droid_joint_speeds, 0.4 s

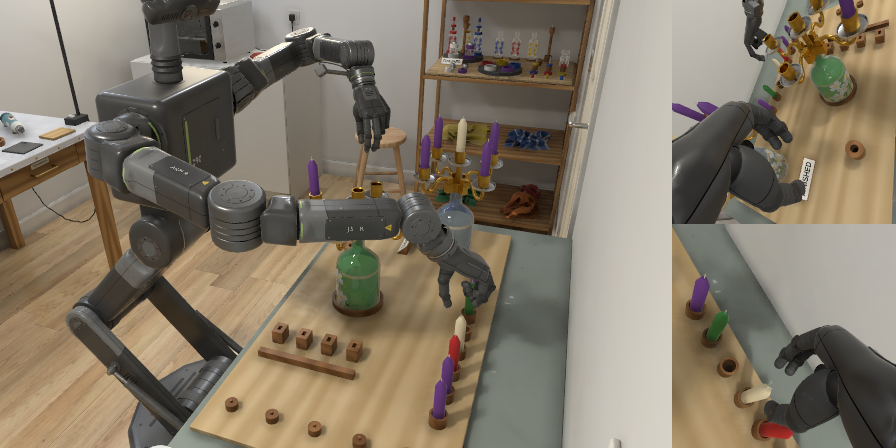R joints 84 18 -84 46 84 -51 -3, 696 -117 909, -1 0 -100, 86 50 -1, 38, tips 15 20 125, 24 74 126, 7 73 125, -10 40 66, -22 39 60. L joints 136 78 -120 124 108 -59 -7, 379 258 1056, 0 0 -100, -64 77 0, 45, tips 15 -16 124, 24 -76 125, 6 -77 125, -10 -40 66, -22 -39 59. Torso joints 289. Base. Camera 805 -1046 1571, -32 82 -48, 93 36 -2

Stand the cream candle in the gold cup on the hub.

[-0.06, -0.04, 0.02, -0.09, 0.00, 0.05, -0.06, 0.60, 0.000, 0.000, 0.000, 0.000, 0.000, 0.000, 0.000, 0.000, 0.000, 0.000, 0.000, 0.000, 0.000, 0.000, 0.000, 0.00, 0.00, 0.00, 0.00, 0.00, 0.00, 0.00, 0.53, 0.000, 0.000, 0.000, 0.000, 0.000, 0.000, 0.000, 0.000, 0.000, 0.000, 0.000, 0.000, 0.000, 0.000, 0.000, 0.000, 0.000, 0.000, 0.000]
